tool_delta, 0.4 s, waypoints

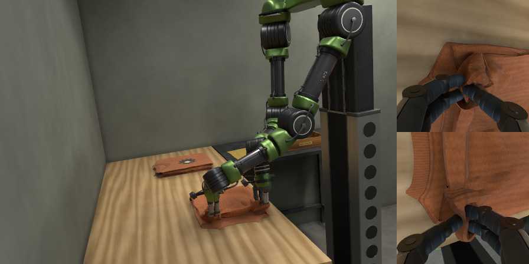R 186 590 1325, -8 93 37, -19 -38 91, 1, tips 0 -8 143, 12 9 146, -12 12 146. L -16 590 1279, -7 93 36, -19 -37 91, 0, tips 0 8 144, 12 -6 145, -12 -5 146. Base. Camera 646, -2 20 98, 99 12 0

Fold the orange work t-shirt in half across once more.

R500488515497500500499t500529481i500474486m500474487 L500487515496500500500t500469480i500522488m500526485 B500500500
